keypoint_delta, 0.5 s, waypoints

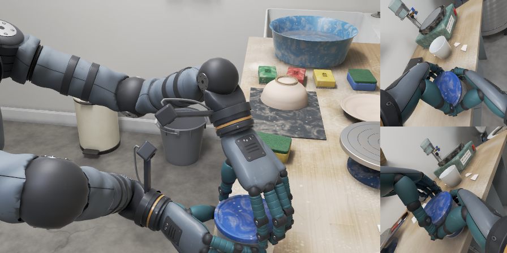R 91 492 515, 95 23 20, 21 0 -98, 92, tips 15 -11 123, 21 96 125, 4 96 125, -13 96 122, -28 91 108. L 87 457 510, 3 100 0, -50 2 87, 96, tips 15 16 122, 21 -98 126, 4 -100 125, -13 -96 121, -28 -95 107. Camera 1442, 0 50 87, 100 0 0

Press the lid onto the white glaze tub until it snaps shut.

R500500500503500486497500514t499514503i499488501m500495500r500498500l501499501 L502495499504498492492501513t500460505i499519502m501511500r501506501l500500500
